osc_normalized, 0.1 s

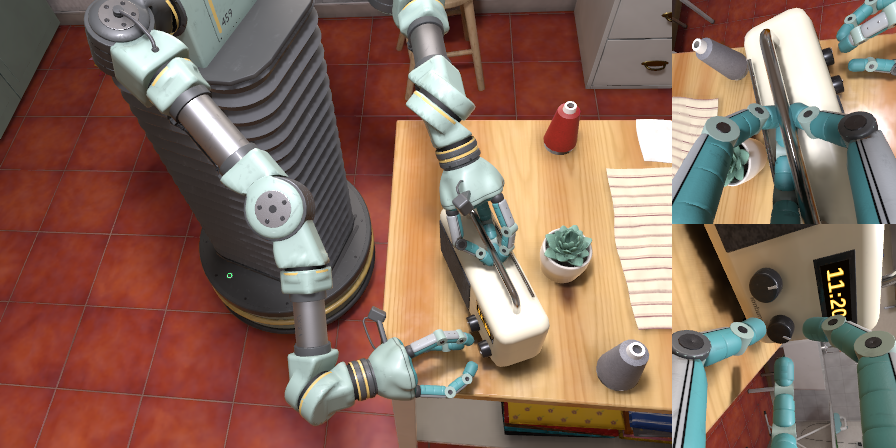R 670 -385 62, 75 65 -13, 54 -47 70, 35, tips 0 -25 147, 22 13 147, -22 13 147. L 672 -262 172, 55 -45 -71, -66 -75 -3, 0, tips 0 11 145, 5 -4 146, -4 0 144. Camera 723 -705 965, -32 43 -84, 90 42 -12

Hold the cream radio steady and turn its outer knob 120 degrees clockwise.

[-0.011, -0.004, 0.007, -0.073, -0.088, -0.012, 0.51, 0.000, 0.000, 0.000, 0.000, 0.000, 0.000, 0.000, 0.000, 0.000, 0.007, 0.000, 0.015, 0.000, 0.000, 0.000, 0.75, 0.000, -0.012, -0.012, -0.013, 0.012, -0.019, 0.019, 0.007, -0.019]
